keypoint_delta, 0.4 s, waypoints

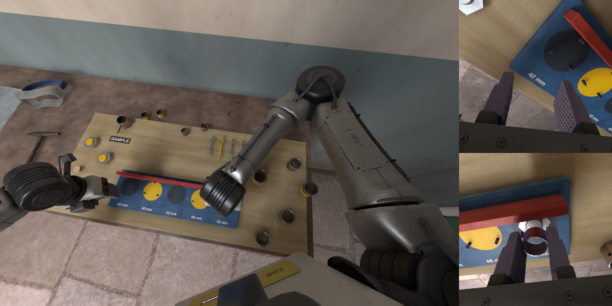R -13 508 40, 0 100 -1, 99 -1 -16, 28. L -378 491 53, 0 100 0, 93 0 36, 51. Base. Head -19 69. Camera 587, 0 93 36, 100 0 0

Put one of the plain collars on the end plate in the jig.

R501507500526500496472500505 L406517510499501501499501501 B500500500
